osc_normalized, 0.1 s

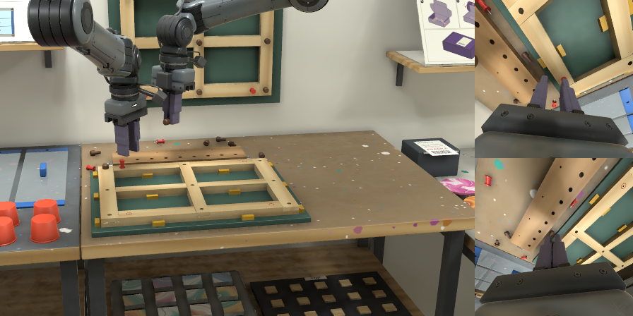R 278 -63 124, -4 8 -100, -86 -50 0, 7. L 259 56 72, 1 -3 -100, -50 86 -3, 26. Base. Camera -1243 594 608, 83 -46 -33, -48 -88 2

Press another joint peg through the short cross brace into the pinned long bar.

[0.000, 0.000, 0.000, 0.000, 0.000, 0.000, 0.99, -0.011, -0.086, 0.033, -0.187, -0.112, 0.000, 0.44, 0.000, 0.000, 0.000]
